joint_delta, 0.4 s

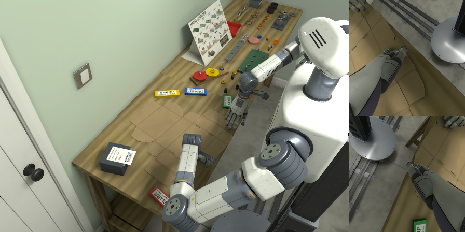R joints 29 80 -73 124 58 -56 -28, 281 -356 65, -11 -51 -86, 18 84 -52, 30, tips 55 104 74, 27 143 96, 4 153 102, -18 144 97, -39 121 88. L joints 42 30 -80 104 53 -73 -31, 368 62 27, 10 38 -92, 19 90 39, 32, tips 55 -104 74, 26 -142 99, 6 -161 92, -17 -146 97, -39 -121 88. Torso joints 872. Base. Camera 131 730 1136, 31 -61 -73, -88 -47 2

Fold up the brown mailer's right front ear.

R503501502494509500490501t500500500i500500500m500500500r500500501l500502497 L507469477474473456525485t500500500i503497495m496513517r499501500l500498496 T499 B500500500
